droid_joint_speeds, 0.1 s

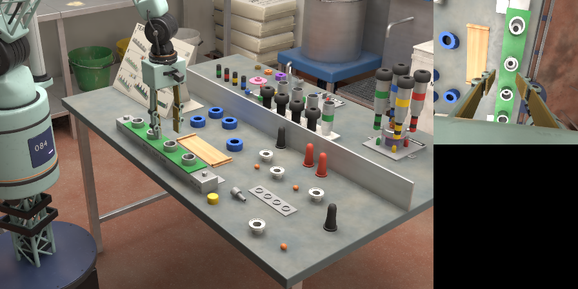R joints -9 30 128 0 21 39, 605 88 112, 1 0 -100, -50 -87 0, 63. Torso joints 124. Base. Camera 1433 -1360 939, -36 80 -47, 91 41 0

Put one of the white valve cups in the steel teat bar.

[0.03, 0.18, -0.61, -0.03, 0.46, 0.02, 0.67, 0.000, 0.000, 0.000, 0.00]
